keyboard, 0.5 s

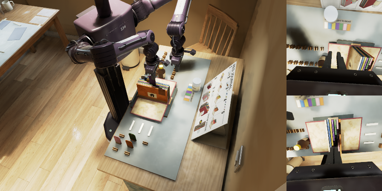R -40 959 874, 0 100 0, -36 0 -93, 1. L 106 987 956, 0 100 -1, -37 0 -93, 14. Base. Camera 1185, -8 79 61, 99 10 0

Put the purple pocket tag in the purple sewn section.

R> d1 f13 x1
